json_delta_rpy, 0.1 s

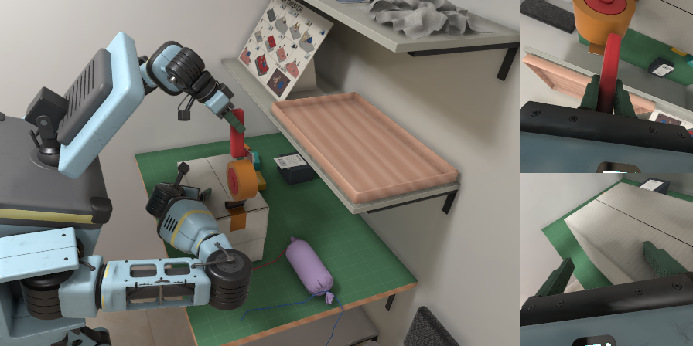R 418 125 1051, 52 72 -46, 82 -58 3, 110. L 526 32 1301, 62 -14 -77, -1 98 -18, 22. Base. Camera 149 -892 1861, 36 73 -58, 92 -39 7

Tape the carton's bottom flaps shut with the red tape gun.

{"left": {"position": {"x": -0.1, "y": 9.0, "z": -0.6}, "rotation": {"roll": -1.0, "pitch": 0.1, "yaw": 0.2}, "grip": 0.00}}
